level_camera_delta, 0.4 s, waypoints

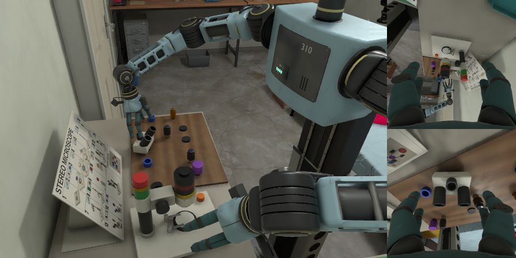R -202 678 955, 21 98 -4, 19 0 98, 112, tips 19 -65 131, 19 65 131, -19 65 131, -19 -65 131. L 63 464 338, -25 84 49, -89 0 -46, 112, tips 19 66 131, 19 -66 131, -19 -66 131, -19 66 131. Base. Camera 811, 1 59 81, 100 -1 0

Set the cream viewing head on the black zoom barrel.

R500579499501500501499i500500500m500500500r500500500 L500500500 B500500500
